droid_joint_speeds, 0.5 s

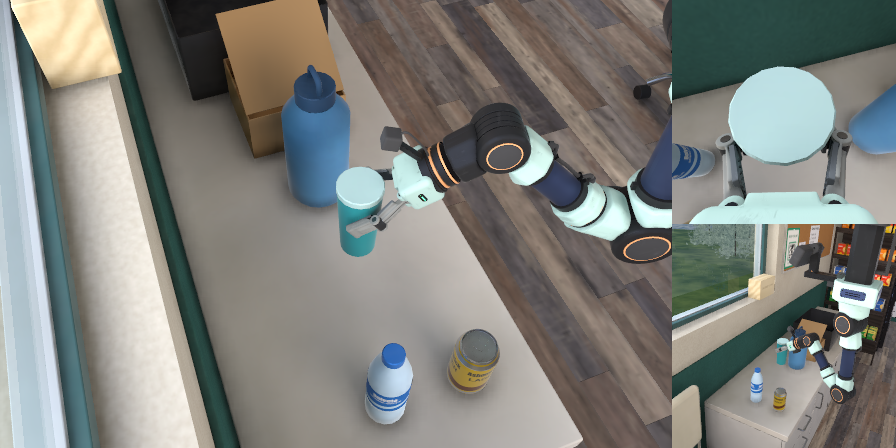R joints 24 -12 144 8 -77 -7, 377 -137 234, 79 -22 -57, -26 -97 0, 63. Torso joints 164. Camera 597 378 992, -20 -54 -82, -94 35 0

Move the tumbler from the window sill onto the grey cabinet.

[-0.25, -0.79, -0.08, -0.23, 0.88, 0.20, 0.44, 0.000]
